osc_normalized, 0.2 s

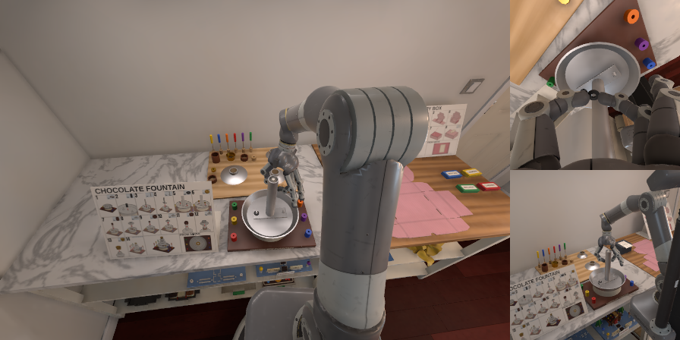R 509 96 186, -26 13 -96, -58 -82 4, 13, tips 0 -21 158, 30 100 174, 0 15 160, -30 100 174. Base. Camera 21 160 782, 70 3 -71, 4 -100 0

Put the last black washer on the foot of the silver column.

[-0.180, -0.154, -0.127, -0.006, 0.030, -0.110, 1.00, 0.000, 0.000, 0.000, 0.000, 0.000, 0.000, 0.000, 0.000, 0.000, 0.000, 0.000, 0.000, 0.000, 0.000, 0.000]
